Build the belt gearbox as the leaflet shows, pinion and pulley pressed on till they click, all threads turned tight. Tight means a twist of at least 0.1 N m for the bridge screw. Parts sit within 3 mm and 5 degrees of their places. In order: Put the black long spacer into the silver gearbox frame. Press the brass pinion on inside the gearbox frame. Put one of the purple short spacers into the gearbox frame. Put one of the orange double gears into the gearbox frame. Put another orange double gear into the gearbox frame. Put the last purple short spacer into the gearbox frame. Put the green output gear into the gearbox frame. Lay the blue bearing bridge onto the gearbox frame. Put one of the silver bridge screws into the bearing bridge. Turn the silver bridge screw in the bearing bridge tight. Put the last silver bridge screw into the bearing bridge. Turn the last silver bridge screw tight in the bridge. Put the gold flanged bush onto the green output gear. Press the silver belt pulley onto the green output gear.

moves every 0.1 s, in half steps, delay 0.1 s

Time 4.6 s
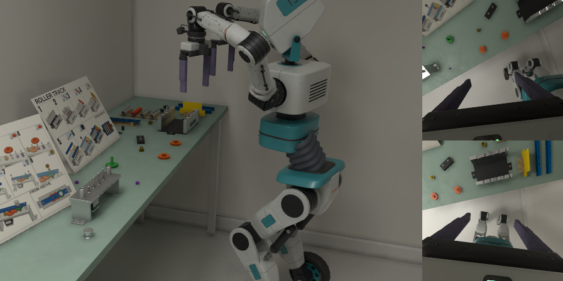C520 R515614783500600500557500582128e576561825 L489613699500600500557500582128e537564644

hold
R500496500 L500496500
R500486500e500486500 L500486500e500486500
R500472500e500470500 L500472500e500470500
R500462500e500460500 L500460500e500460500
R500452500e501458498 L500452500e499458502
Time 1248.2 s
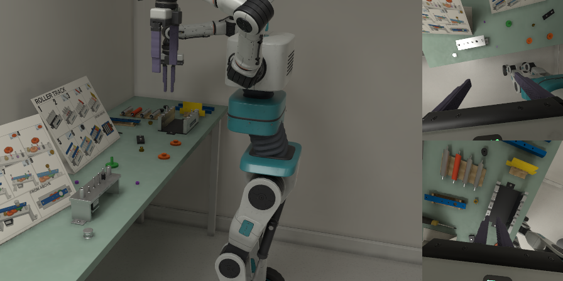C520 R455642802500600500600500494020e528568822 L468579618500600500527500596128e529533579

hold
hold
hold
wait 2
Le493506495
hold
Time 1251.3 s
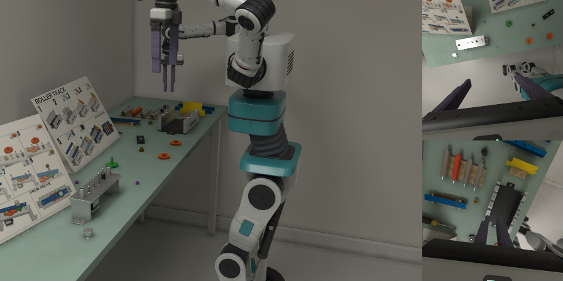C520 R455642802500600500600500494020e527568822 L469579618500600500527500596128e530531580

hold
Le494506493
hold
hold
hold
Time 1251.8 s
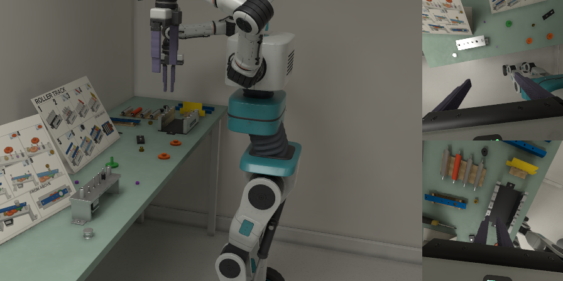C520 R455642802500600500600500494020e527568822 L468579617500600500527500596128e529533578

hold
hold
Le493508495
hold
hold
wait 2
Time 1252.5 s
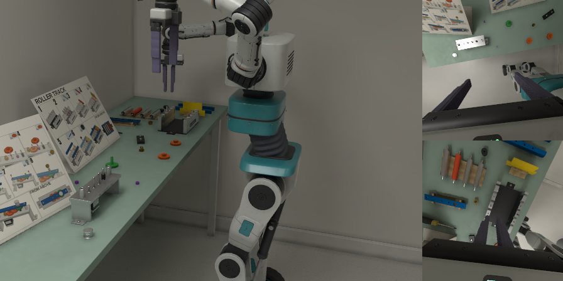C520 R455642802500600500600500494020e527568822 L469579618500600500527500596128e528534578

hold
hold
Le495506496
hold
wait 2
Le505494504
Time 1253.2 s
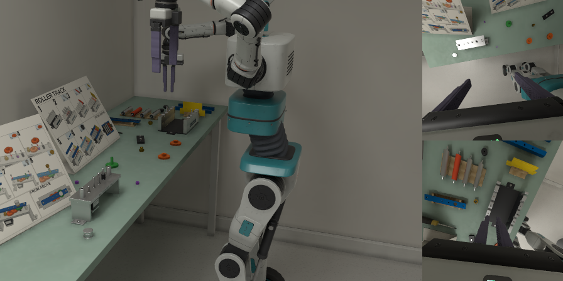C520 R455642802500600500600500494020e528568822 L468579618500600500527500596128e528534577

Le516480515
Le523472524
Le522476521
hold
hold
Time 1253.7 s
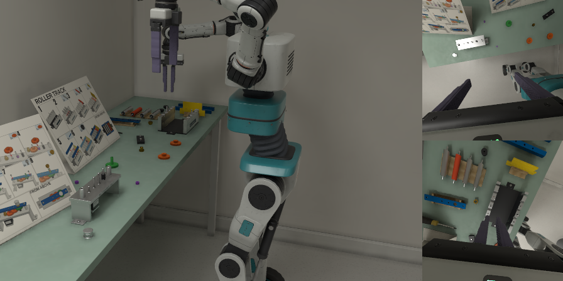C520 R455642802500600500600500494020e527568822 L469578618500600500527500596128e532530581

hold
hold
hold
Le494508493
hold
hold
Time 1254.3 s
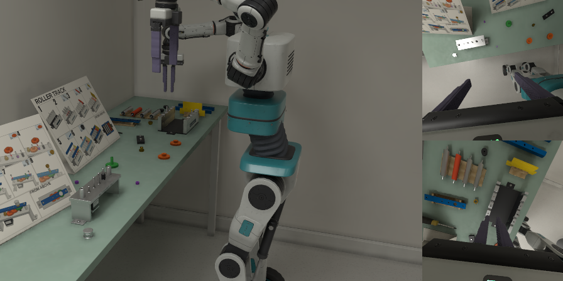C520 R455643802500600500600500494020e527568822 L469579618500600500527500596128e531530581

hold
hold
hold
Le492508493
hold
hold
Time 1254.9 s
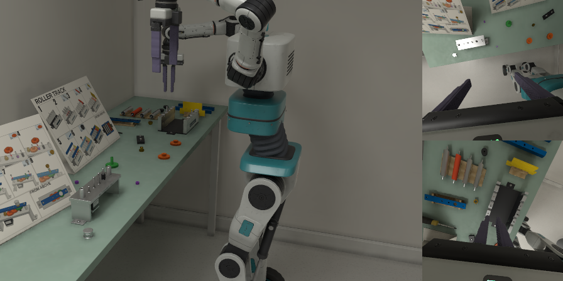C520 R455642802500600500600500494020e528568822 L469578618500600500527500596128e531531580

hold
hold
Le495504496
hold
Le494506493
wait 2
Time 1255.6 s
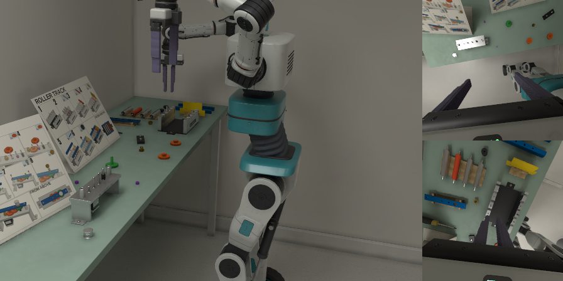C520 R455642802500600500600500494020e527568822 L468579618500600500527500596128e529532579

hold
hold
hold
Le493508495
hold
hold
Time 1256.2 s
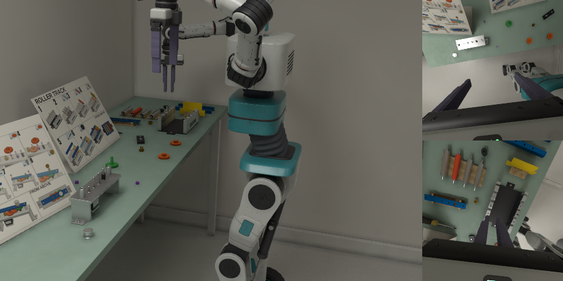C520 R455643802500600500600500494020e527568822 L469579618500600500527500596128e529533578

hold
hold
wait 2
Le493506495
hold
hold
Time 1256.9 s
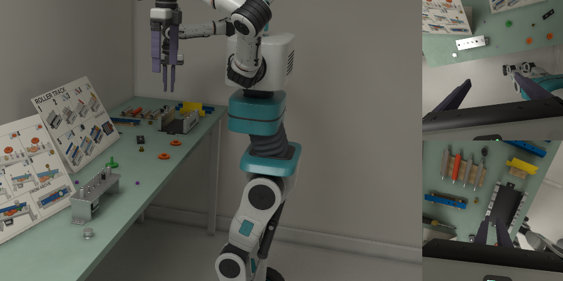C520 R455642802500600500600500494020e527568822 L468578618500600500527500596128e528534577

hold
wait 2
Le516482515
Le529468526
Le523474524
hold
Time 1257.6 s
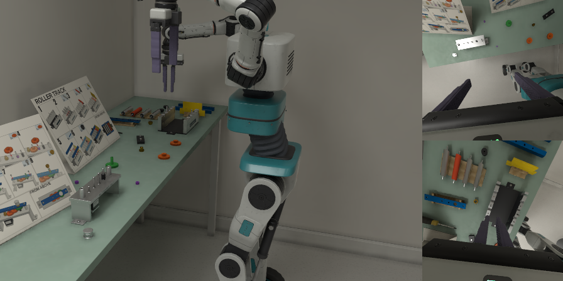C520 R455642802500600500600500494020e527568822 L469579618500600500527500596128e531531580

hold
hold
hold
hold
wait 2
Le494508493
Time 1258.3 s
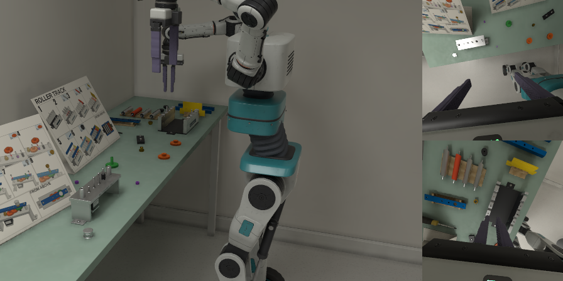C520 R455642802500600500600500494020e528568822 L468579618500600500527500596128e532529581

hold
hold
hold
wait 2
Le494506493
hold
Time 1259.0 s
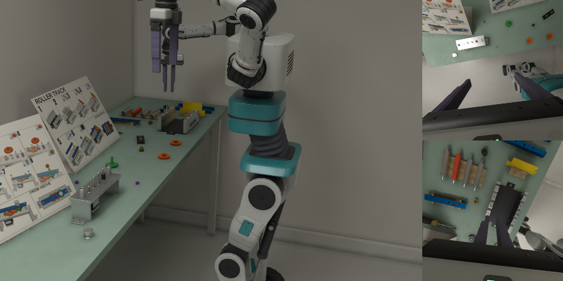C520 R455642802500600500600500494020e528568822 L468579618500600500527500596128e531530581

hold
hold
hold
Le495506496
hold
Le494506493
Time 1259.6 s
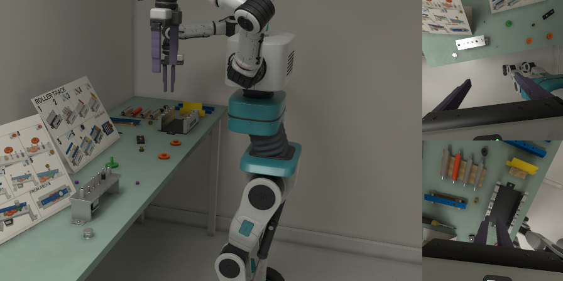C520 R455643802500600500600500494020e527568822 L468579618500600500527500596128e530532579

hold
hold
hold
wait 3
Le493508495
hold
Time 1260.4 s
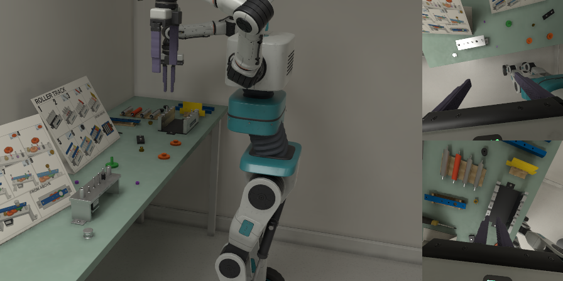C520 R455642802500600500600500494020e527568822 L468579618500600500527500596128e529533578

hold
hold
hold
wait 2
Le493506495
hold
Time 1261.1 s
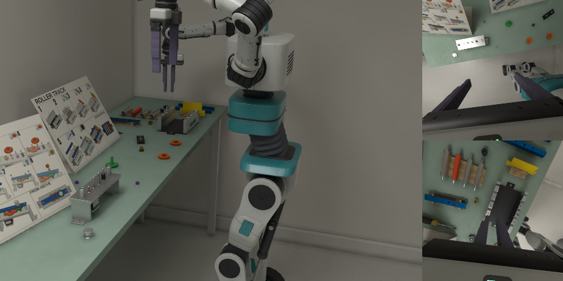C520 R455642802500600500600500494020e528568822 L468579618500600500527500596128e528534578

hold
hold
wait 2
Le515484512
Le527470525
Le525472525
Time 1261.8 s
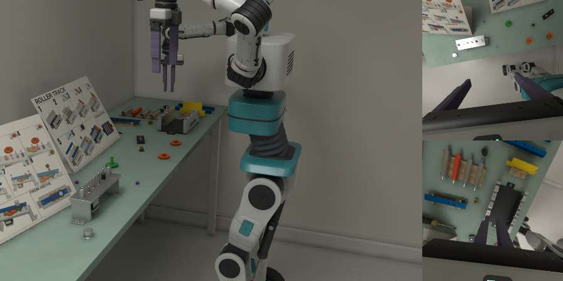C520 R455642802500600500600500494020e527568822 L468579617500600500527500596128e529533578

hold
hold
hold
hold
hold
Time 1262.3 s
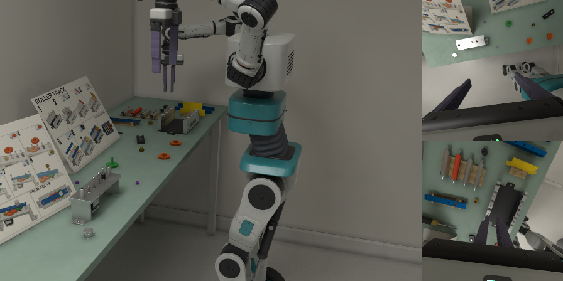C520 R455642802500600500600500494020e527568822 L468579618500600500527500596128e532529581

hold
hold
Le494508493
hold
hold
hold
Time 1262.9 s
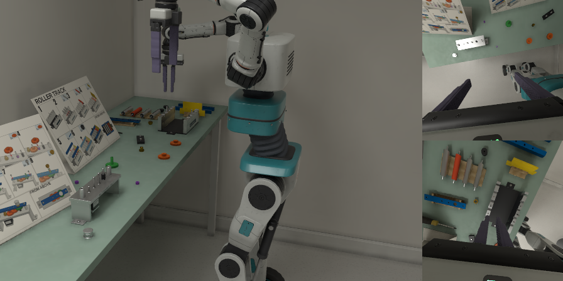C520 R455642802500600500600500494020e528568822 L468579618500600500527500596128e531530581

hold
hold
Le494506493
hold
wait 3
Le495506496
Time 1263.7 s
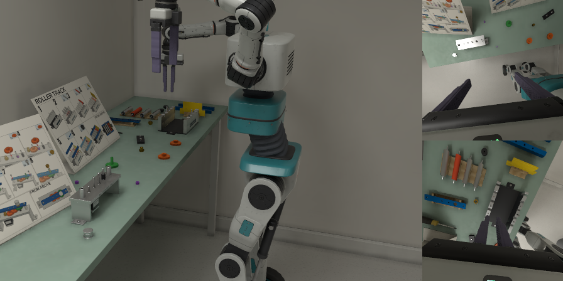C520 R455642802500600500600500494020e527568822 L469579618500600500527500596128e530531580

hold
Le494508493
hold
hold
hold
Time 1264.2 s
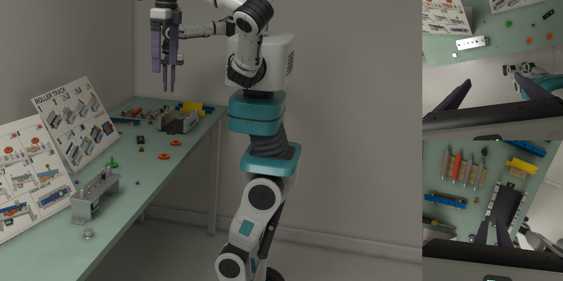C520 R455642802500600500600500494020e528568822 L468579618500600500527500596128e529533579

hold
Le495504496
hold
hold
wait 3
Le493508495
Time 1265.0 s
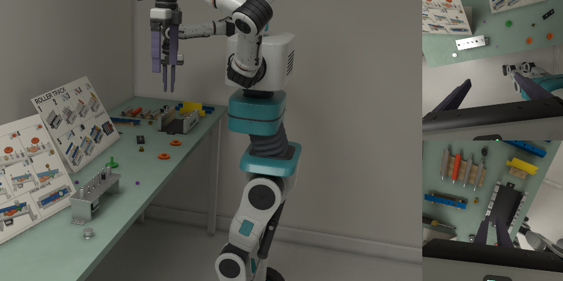C520 R455642802500600500600500494020e527568822 L469579618500600500527500596128e529533578

hold
hold
hold
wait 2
Le511486511
Le524472522
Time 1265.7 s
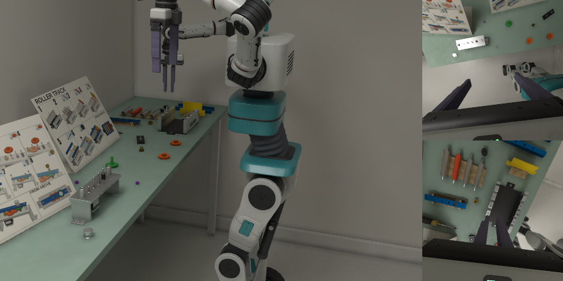C520 R455642802500600500600500494020e528568822 L468579618500600500527500596128e528534577

Le525472525
hold
hold
hold
hold
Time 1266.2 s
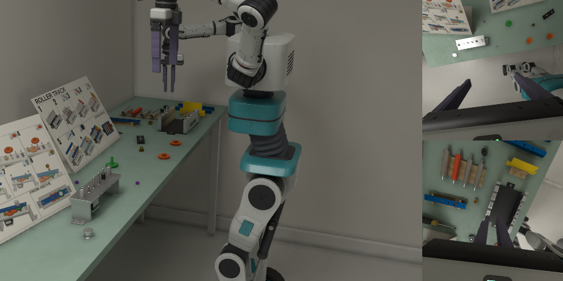C520 R455642802500600500600500494020e528568822 L469579618500600500527500596128e532529581

hold
hold
hold
Le494506493
hold
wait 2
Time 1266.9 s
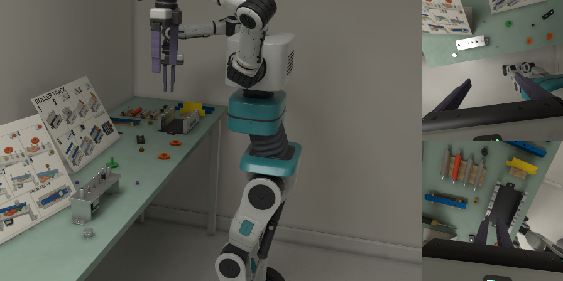C520 R455642802500600500600500494020e527568822 L468579618500600500527500596128e531530580

hold
hold
Le494506493
hold
hold
hold
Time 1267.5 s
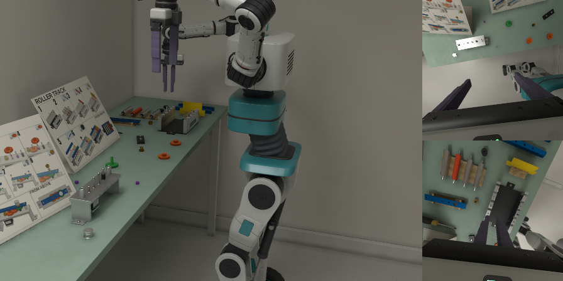C520 R455642802500600500600500494020e527568822 L469579617500600500527500596128e530531580

hold
Le493508495
hold
hold
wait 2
Le494506493
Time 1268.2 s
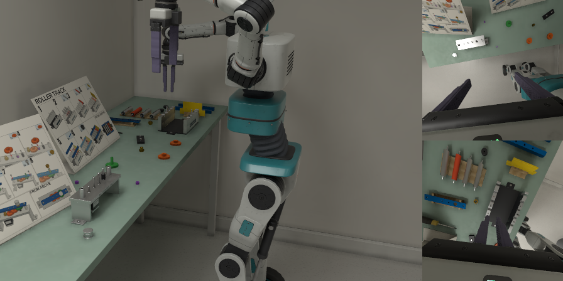C520 R455642802500600500600500494020e528568822 L468579618500600500527500596128e530532579

hold
hold
hold
Le495506496
hold
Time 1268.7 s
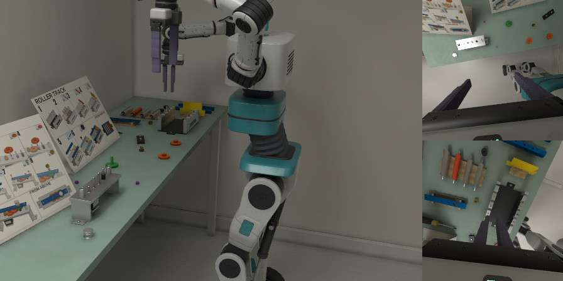C520 R455642802500600500600500494020e527568822 L469579618500600500527500596128e529533578

hold
Le495506496
hold
hold
hold
